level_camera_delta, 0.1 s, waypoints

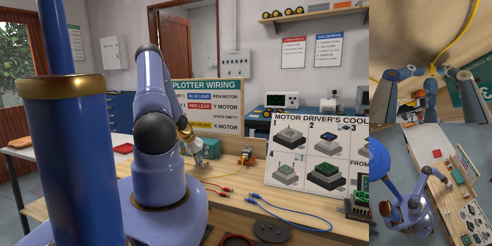R 68 460 1063, 41 87 26, 23 -38 90, 28, tips 0 -22 140, 19 12 147, 18 -10 95. Base. Camera 485, -1 24 97, 100 6 0

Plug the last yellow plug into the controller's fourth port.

R499494504502492487501t500499500i500500500m500500500 B500500500
